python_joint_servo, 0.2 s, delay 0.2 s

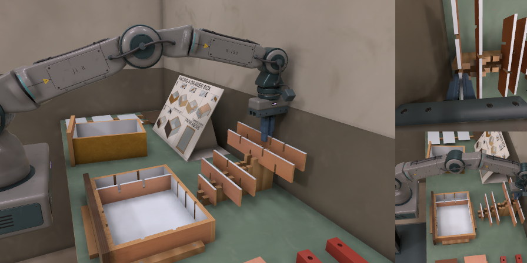R joints 7 63 -7 39 7 76 -102, 765 -121 1007, 4 -1 -100, -100 -1 -4, 6. Torso joints 576. Base. Camera 221 -760 1297, 42 85 -32, 90 -44 1
arm.servo_j([0.130, 1.105, -0.127, 0.673, 0.118, 1.329, -1.788])
arm.gripper.move(0.006)
torso.move(0.576)
base.move(0.000, 0.000, 0.000)

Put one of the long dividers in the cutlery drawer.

arm.servo_j([0.130, 1.095, -0.127, 0.669, 0.117, 1.343, -1.787])
arm.gripper.move(0.000)
